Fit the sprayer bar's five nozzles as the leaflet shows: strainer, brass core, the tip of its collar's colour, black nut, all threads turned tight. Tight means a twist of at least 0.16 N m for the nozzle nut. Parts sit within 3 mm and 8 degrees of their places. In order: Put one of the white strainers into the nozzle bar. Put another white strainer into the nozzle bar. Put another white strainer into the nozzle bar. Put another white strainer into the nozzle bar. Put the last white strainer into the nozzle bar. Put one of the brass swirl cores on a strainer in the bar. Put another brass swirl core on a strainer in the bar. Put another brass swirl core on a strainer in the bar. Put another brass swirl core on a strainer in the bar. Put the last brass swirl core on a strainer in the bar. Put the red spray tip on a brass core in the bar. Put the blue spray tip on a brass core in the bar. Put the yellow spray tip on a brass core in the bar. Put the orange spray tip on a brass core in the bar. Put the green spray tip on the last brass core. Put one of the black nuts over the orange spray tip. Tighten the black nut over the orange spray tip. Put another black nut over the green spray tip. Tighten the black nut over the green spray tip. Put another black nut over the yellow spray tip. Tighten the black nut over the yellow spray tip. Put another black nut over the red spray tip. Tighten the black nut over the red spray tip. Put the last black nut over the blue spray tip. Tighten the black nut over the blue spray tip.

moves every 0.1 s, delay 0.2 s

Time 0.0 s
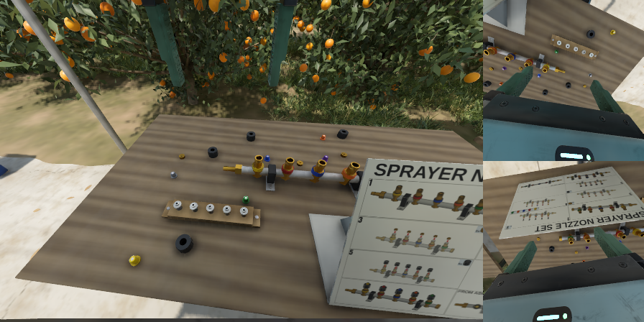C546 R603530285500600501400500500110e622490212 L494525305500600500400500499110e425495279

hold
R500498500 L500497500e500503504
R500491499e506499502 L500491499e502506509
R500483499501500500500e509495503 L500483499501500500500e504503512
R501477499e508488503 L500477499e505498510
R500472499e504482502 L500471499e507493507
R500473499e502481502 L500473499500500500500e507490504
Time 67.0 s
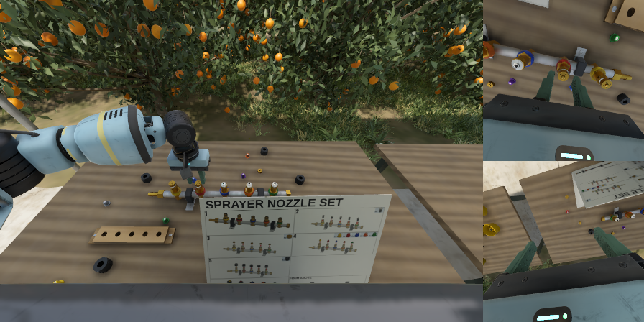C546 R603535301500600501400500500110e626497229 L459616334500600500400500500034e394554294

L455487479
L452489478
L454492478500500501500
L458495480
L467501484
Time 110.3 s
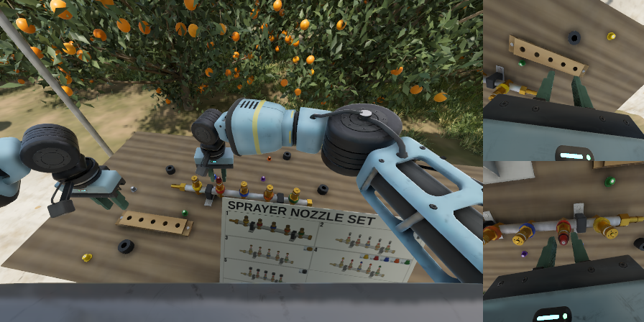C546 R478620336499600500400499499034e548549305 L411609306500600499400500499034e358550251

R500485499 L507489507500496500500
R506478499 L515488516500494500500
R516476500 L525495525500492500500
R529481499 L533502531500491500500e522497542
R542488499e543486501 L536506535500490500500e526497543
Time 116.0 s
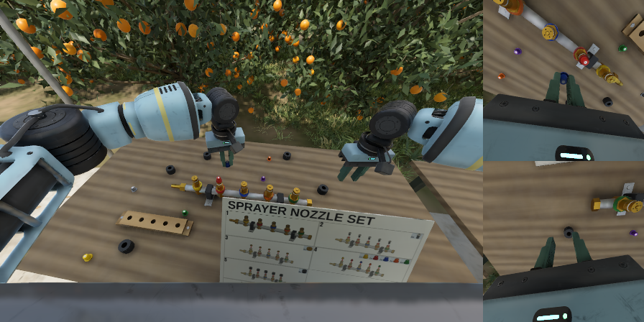C546 R584611331500600501400500499034e631543271 L488608345500600500402500480014e422550304

L523507480500510500500
L513512488500507500500
L506510494500504500500
hold
hold
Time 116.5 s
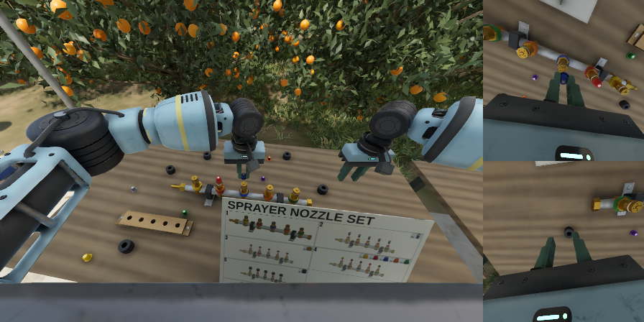C546 R584611331500600501400500499034e631543271 L500610334499600500400499498014e429551305

hold
L499507500
L499513500
L500515500
L500513500e501503500
L500510500
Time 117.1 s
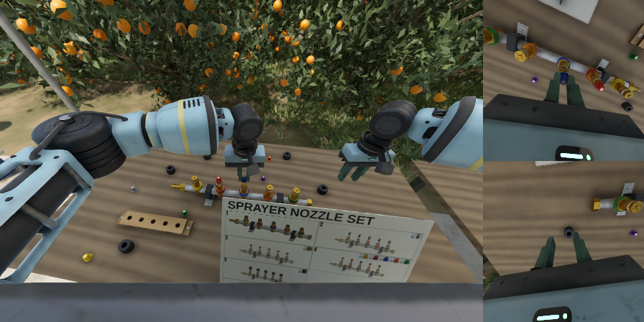C546 R584610331500600501400500499034e631543271 L500613334499600500400499499014e429553305

L500506500
L500504500
hold
hold
L500501500500500500520
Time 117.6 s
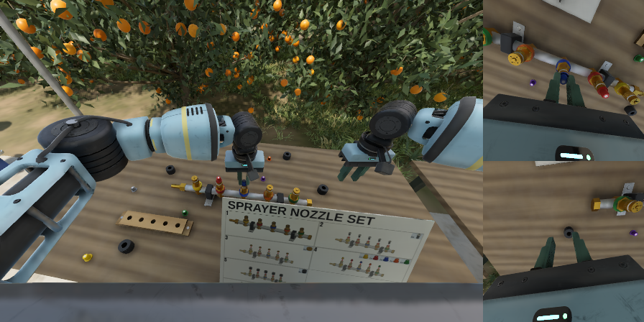C546 R584610331500600501400500499034e631543271 L500618334499600500400499499014e430555305

hold
hold
hold
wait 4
L500494500
L500485500
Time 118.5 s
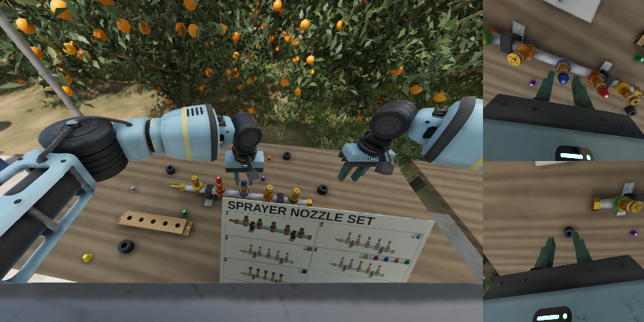C546 R584610331500600501400500499034e631543270 L500619334499600500400499499034e430555305

L494478499
L483476497
L469480495
R499500500 L456487493
L448494492e451494488
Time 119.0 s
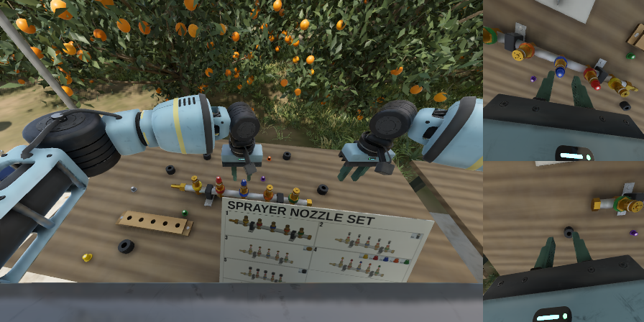C546 R584611331500600501400500499034e631543270 L497610333499600500400499499034e426551305

L445496492e450494484
L446497491e451496481
L446497491e453498477
L446497491e455499474
L446496492e457498471
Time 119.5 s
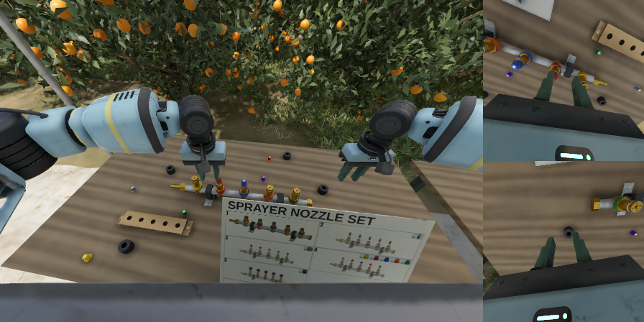C546 R584610331500600501400500499034e631543270 L474606329500600500400500499034e400548297

L448500491
L452500493
L462505494499501501500
L475512495
L487512497
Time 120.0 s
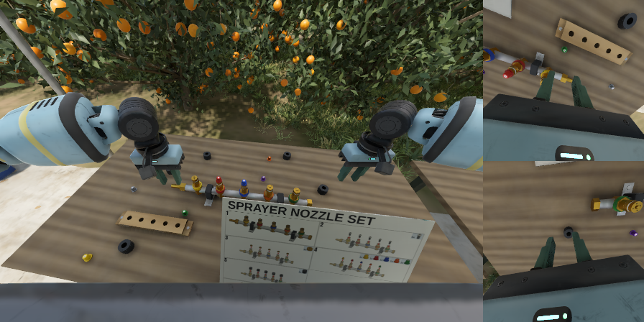C546 R584610331500600501400500499034e631543270 L443605324500600500400500499034e378548282

L495506499
hold
L500500501
hold
B500501504
B499503516
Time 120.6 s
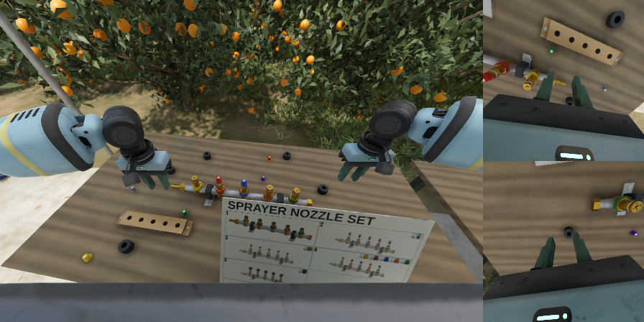C546 R584610331500600501400500499034e631543270 L435609322499600499400499500034e374550277

B499505533
B498508550
B498510561
B497511567
B497511567
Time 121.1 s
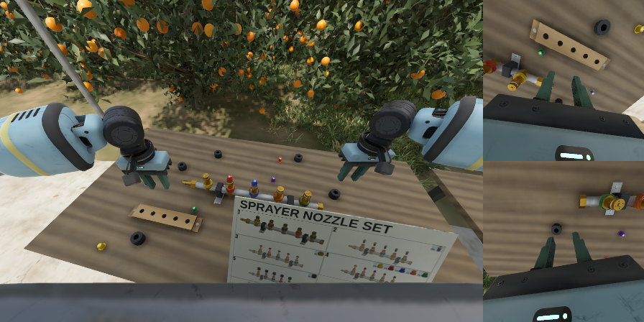C546 R583610331500600501400500499034e630543270 L435609323499600499400499500034e374550277

B497510562
B498509551
B499506536
B500503519
hold
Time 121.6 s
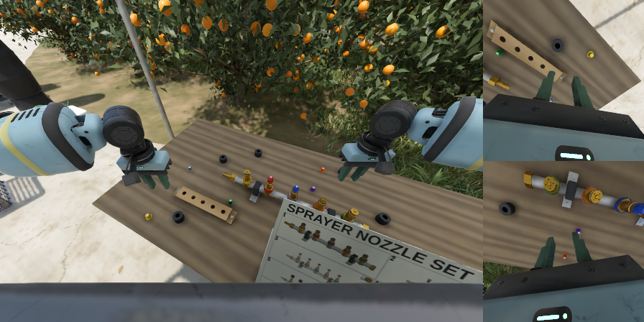C546 R584610331500600501400500499034e631543271 L436609323499600499400499500034e374550277

hold
hold
hold
hold
hold
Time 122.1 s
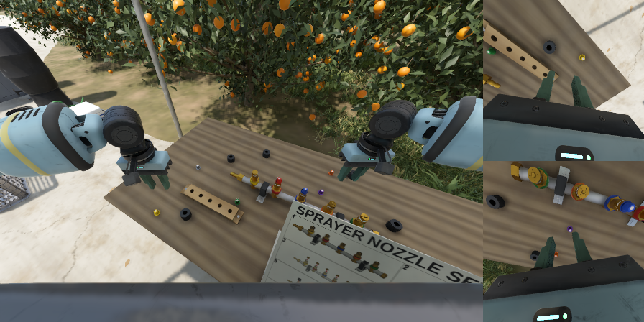C546 R583610331500600501400500499034e631543270 L435609323499600499400499500034e374550277

hold
L495503499
L488507498
L483518497
L481529497
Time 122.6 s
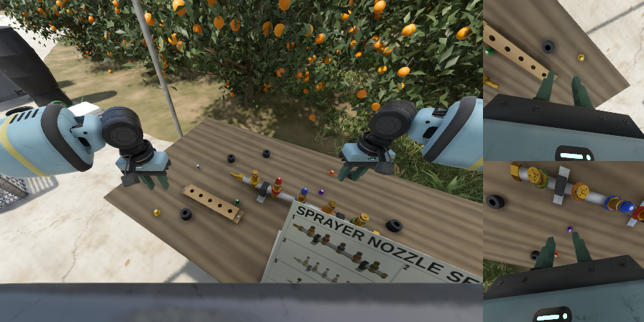C546 R583610331500600501400500499034e631543270 L434610322499600499400499500034e373550277

L480536496
L480537496
L482535497
L485532497
L490527498e497506495
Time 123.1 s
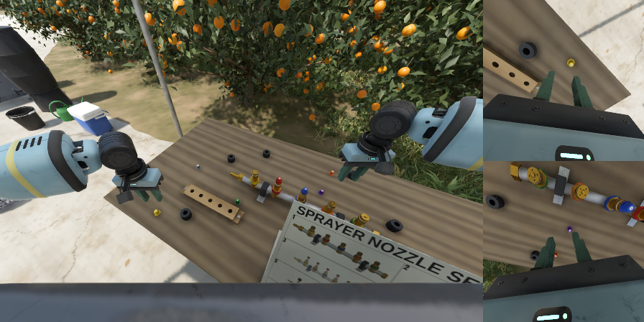C546 R584610331500600501400500499034e631543270 L424626320499600499400499500034e369556270

L494520499e499503498
L497510500
hold
L500500500
hold
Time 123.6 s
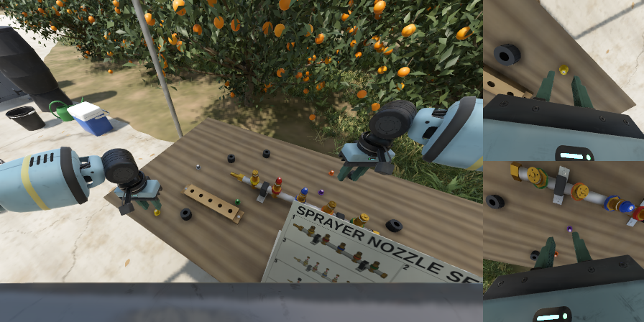C546 R584610331500600501400500499034e631543270 L420637320499600499400499500034e368560268

L500501500
L500508500
L500514500
L500518500
L500517500
L500514500
L500509500
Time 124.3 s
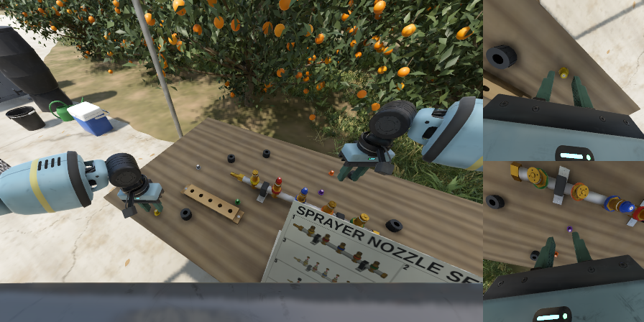C546 R584611331500600501400500499034e631543271 L419642320499600499400499500034e368562269

L500505500
hold
L500500500
L500499500500500499466
hold
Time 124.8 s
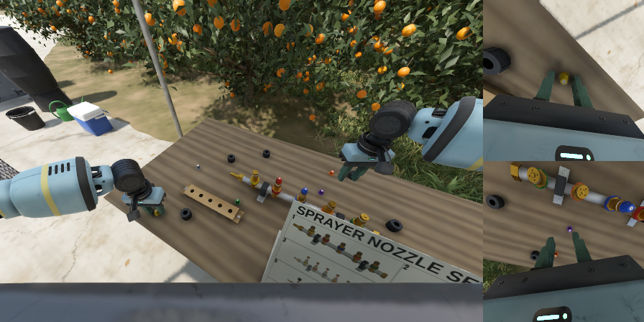C546 R584610331500600501400500499034e631543270 L419647320499600499400499500034e369564270

hold
hold
hold
hold
L500494500
L501486500
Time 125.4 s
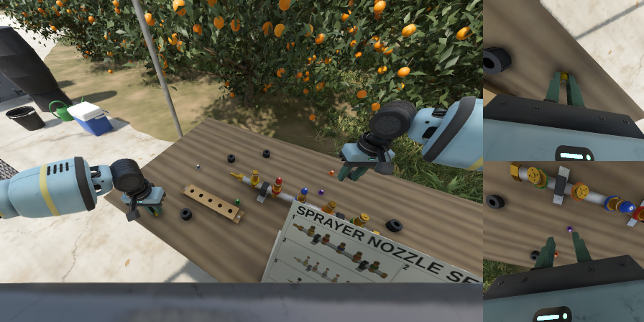C546 R584611331500600501400500499034e631543270 L419646320500600499400500500014e369564269

L509477503
L520473506
L534474510e516491523
L544479512e524493531
L549482514e530496533
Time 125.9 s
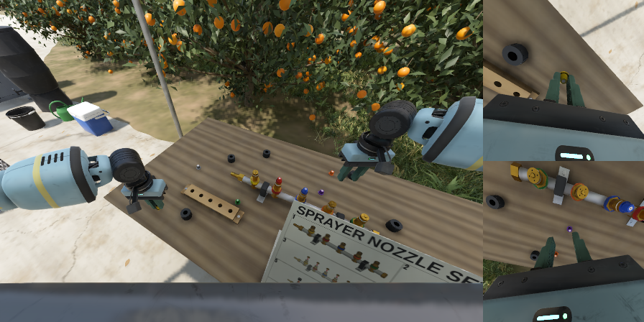C546 R584610331500600501400500499034e631543271 L425636322500600499400500500014e370561271

L550483514e533497532
L550483514501500500500
L550484514
L550483515
L550483514
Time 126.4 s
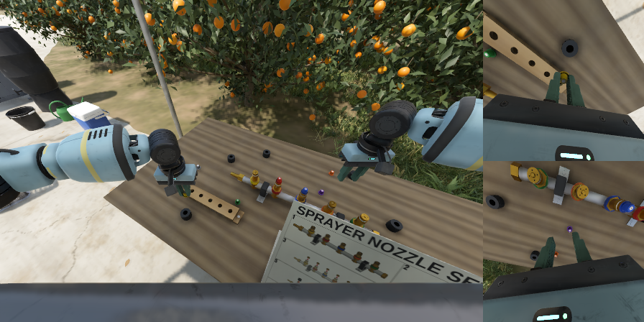C546 R584610331500600501400500499034e631543270 L452627329499600500400499500014e385559288

L550484514e544492522
L550483514
L550483514
L550484514
L549484514
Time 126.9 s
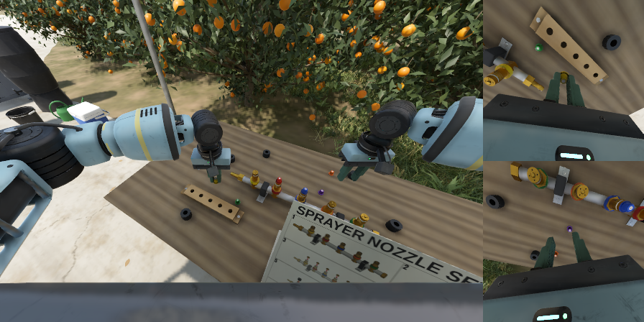C546 R584611331500600501400500499034e631543271 L478617337499600500400499500014e408556301

L549484514501501500500e552491507
L546486513e551490504
L541490512
L530501509
L520508506
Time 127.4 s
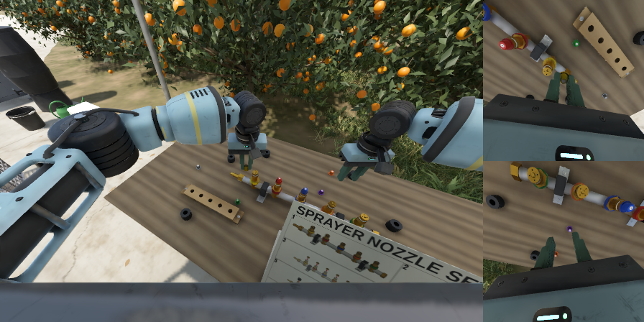C546 R584611331500600501400500499034e631543271 L504609345499600500400499501014e436552306

L509508503
hold
hold
L500500500
L500501500
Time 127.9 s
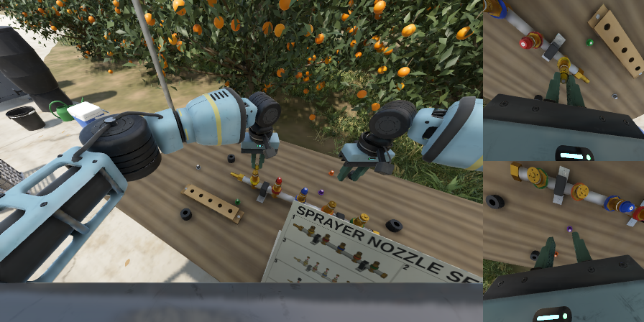C546 R584610331500600501400500499034e631543271 L512611347499600500400499501014e447553305

L499507501
L498512503
L498514502
L500512501
L500509500
L500506500
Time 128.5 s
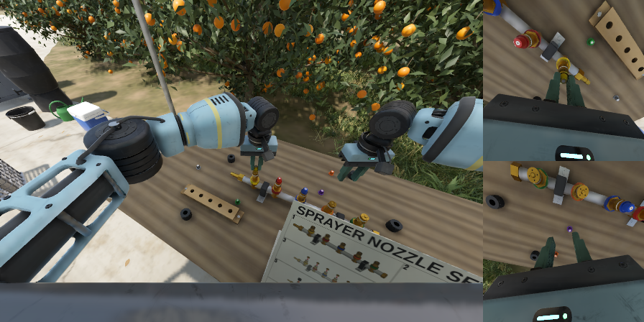C546 R584611331500600501400500499034e631543270 L511615347499600500400499501014e447556305

L500504500
hold
hold
R504496508 L500501500500500501520
R508495517 L500500500
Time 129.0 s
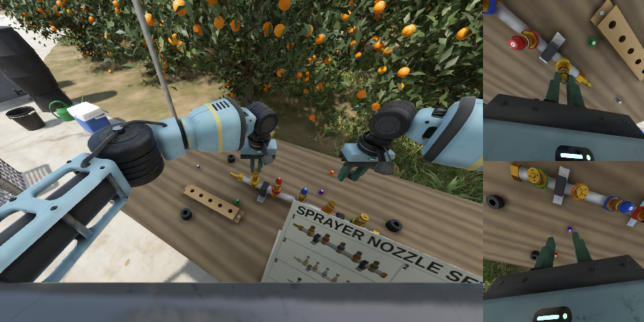C546 R584611331500600501400500499034e631543271 L511618348500600501400500501014e448557305

R512505526 L500491500500500500500
R515519533 L498481500
R518527537 L489476498
R519530539 L477477496e472484503
R518531540501501500500 L462484493e457487502
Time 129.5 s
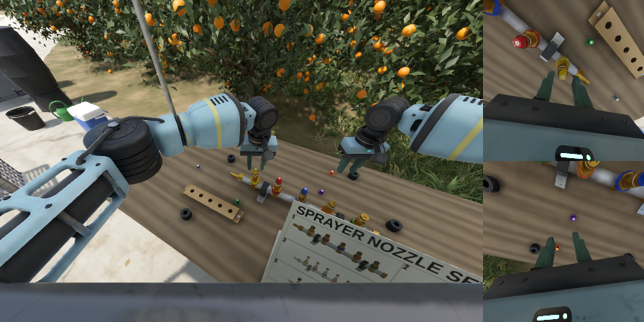C546 R588613341500600501400500499034e627545276 L511614347499600500400499501034e447556305

R518530539 L451491490e447493499
R516530535 L446496489e444498496
R514529531 L445497489499500500500e445498492
R510527521 L446498489e447499488
R505521513 L446497489e450498484
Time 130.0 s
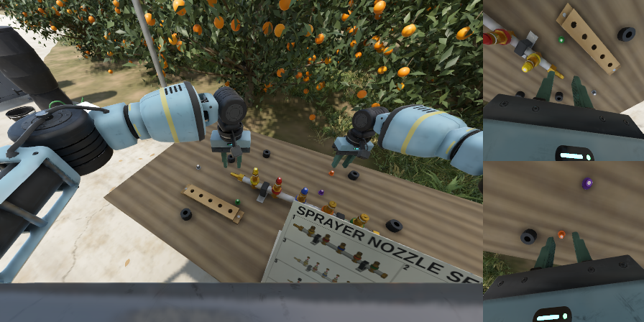C546 R599631363500600500400500500034e614554288 L487607342499600501400499501034e424550304

R502513505 L446497489e452498481
R501505501 L446498489e453499478
L446498489e456499476
L446497489e457499473
L446497489e460499471
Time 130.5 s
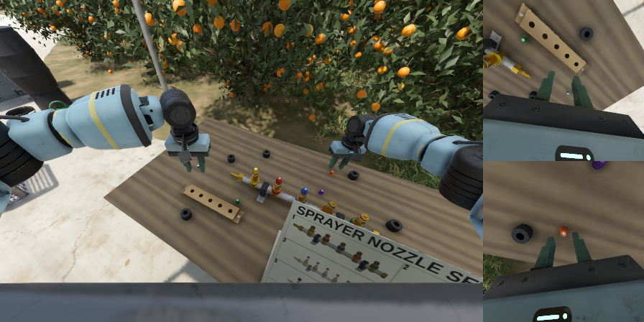C546 R601639368500600501400500500034e606561294 L458606336499600500400499501034e397550295

L446498489499499500500e464500470
L450499491e468499470
L456503492
L469510493
L481513496
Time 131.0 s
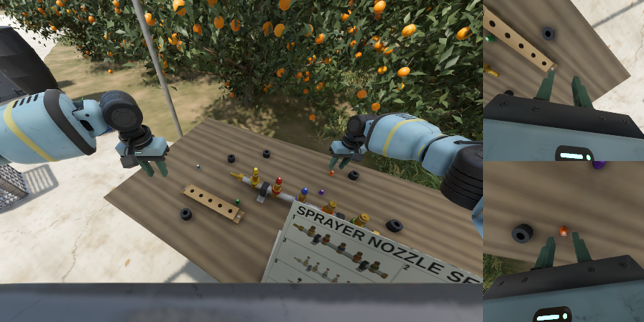C546 R601638368500600501400500500034e606560293 L430604330500600500400500500034e376549279

L492510498
hold
L500500500
hold
R500501500
R499508500
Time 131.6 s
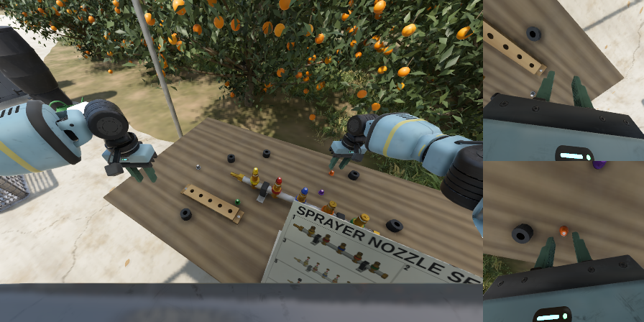C546 R601638368500600501400500500034e606560293 L423608329500600499400500500034e370551273

R499514500
R500518500
R500517501
R499514500
R500509500
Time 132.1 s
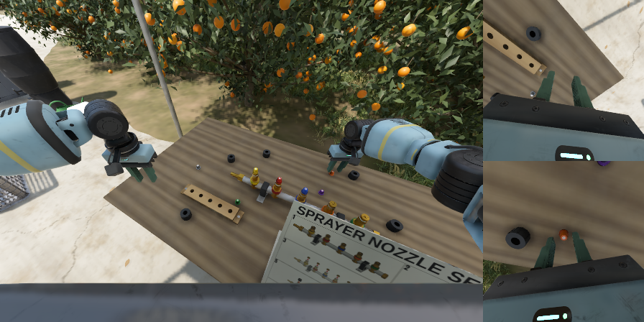C546 R601644367500600501400500500034e605563294 L423608329500600499400500500034e370551273

R500504500
hold
hold
R500500500500500500466
hold
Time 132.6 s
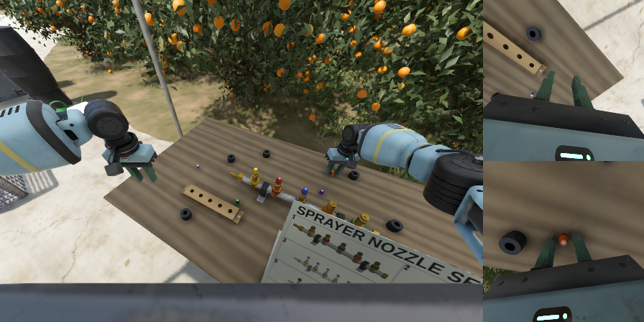C546 R601648368500600501400500500034e603566294 L423608329500600499400500500034e370551273

hold
hold
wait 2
R500494500
R499486499
R497477494e514481495
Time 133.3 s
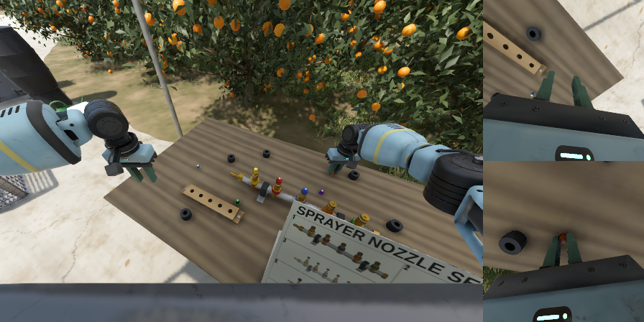C546 R601647368500600501400500500014e603566294 L423608329500600499400500500034e370551273

R493472487e522475489
R488471477
R483475468499500500500
R481475465
R479476463
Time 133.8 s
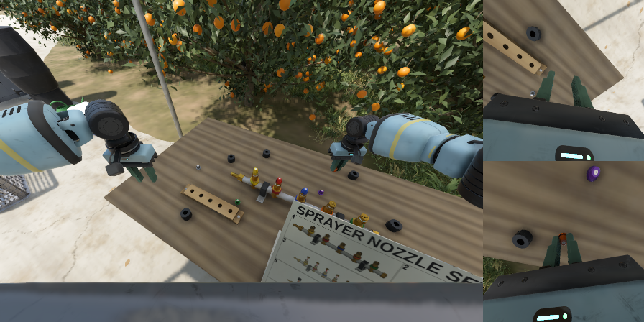C546 R598636362500600502400500500014e612557290 L423609329500600499400500500034e371551273

R478477462
R478477462e517486482
R479477462e515484482
R479477462e513487483
R478477462
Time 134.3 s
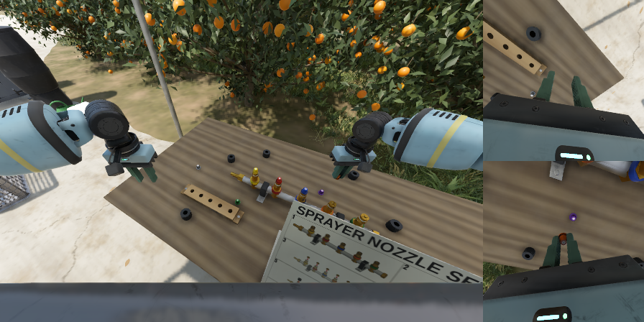C546 R586623343500600502400500500014e625548278 L423609329500600499400500500034e370551273

R478479462
R479481464
R481485468
R486497475
R491507484
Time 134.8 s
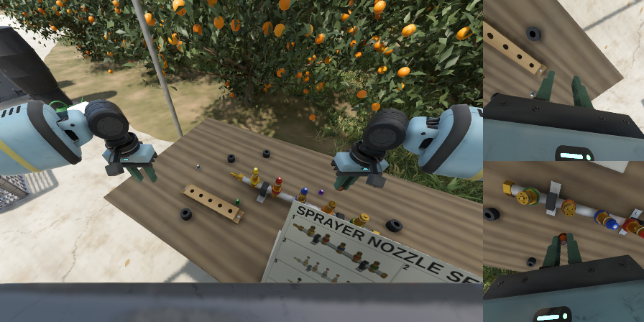C546 R576612324500600502400500500014e631543270 L423609329500600499400500500034e370551273

R496508493
R499503498
L500500500
R500500500
R500501501
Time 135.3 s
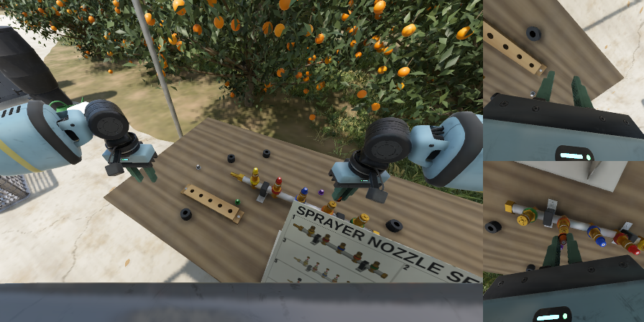C546 R571612314499600501400499500014e632544268 L423609329500600499400500500034e370551273

R500507501
R499513500
R499515500
R500513501
R500511500
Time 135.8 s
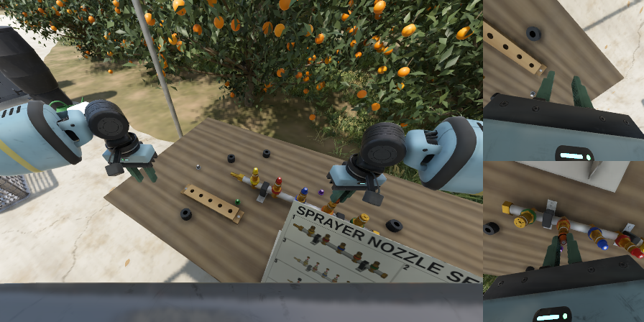C546 R571615315499600501400499500014e632545269 L423609329500600499400500500034e371551273

R500508500
Re498498502
hold
hold
R500500501
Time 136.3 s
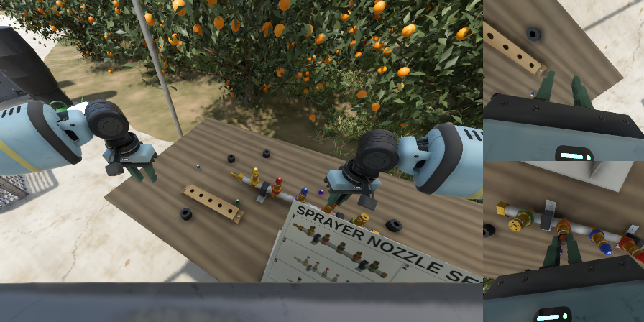C546 R570619315499600501400499500014e632546270 L423609329500600499400500500034e371551273

hold
hold
hold
R500500500500500500519
hold
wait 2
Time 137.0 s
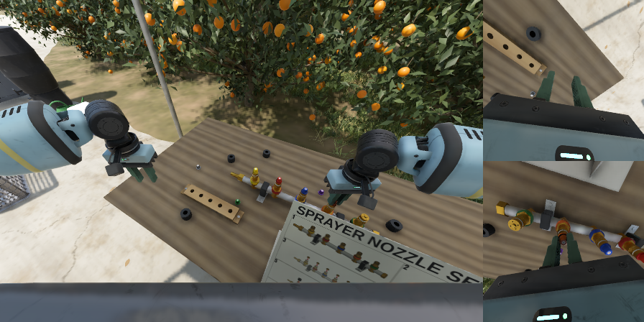C546 R570619315499600501400499500020e631546270 L423609329500600499400500500034e371551273

hold
R500494499
R500485499
R493477501500502500500
R483473503500504500500
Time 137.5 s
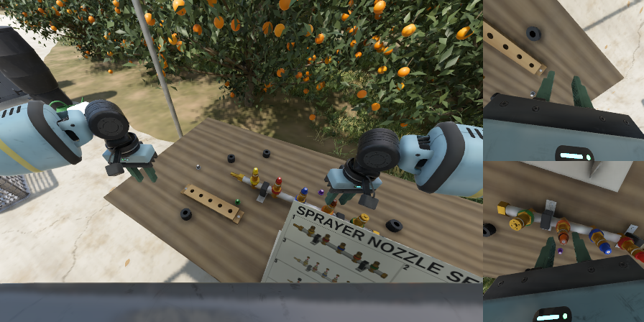C546 R570618315499600501400499500033e631546270 L423609329500600499400500500034e370551273

R469476507500505500500
R456483510500506500500e471486533
R448490512500507500500
R446493513500507500500
R446498513500506500500
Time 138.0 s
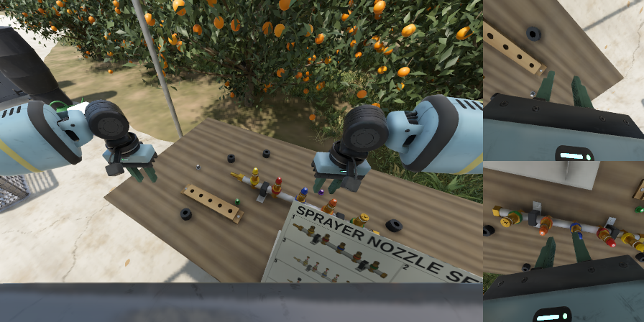C546 R555606318499600501400499509033e624540278 L423609329500600499400500500034e370551273

R447502512500506500500e454497532
R449510511500507500500e454501528
R451519511500507500500e454508525
R454528511500507501500e457515521
R457532511501507501500
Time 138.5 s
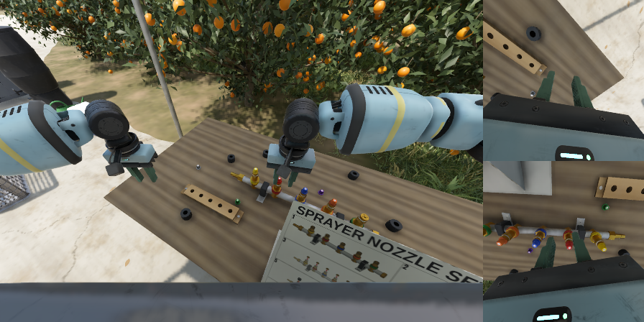C546 R527608324500600500402500521033e601538296 L423609329500600499400500500034e371551273

R459534510501506500500
R459536509500506500500
R462535508500506501500
R467533508501506501500
R477530506501505500500e473517502
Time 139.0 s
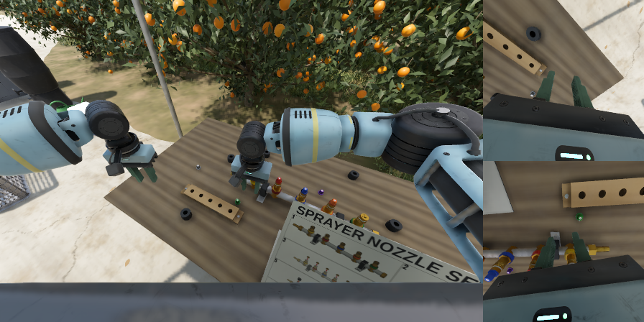C546 R504626329500600500406500533033e577549305 L423609329500600499400500500034e371551273

R487526503501503500500e482513500
R495517501500502500500
R498506501
hold
hold
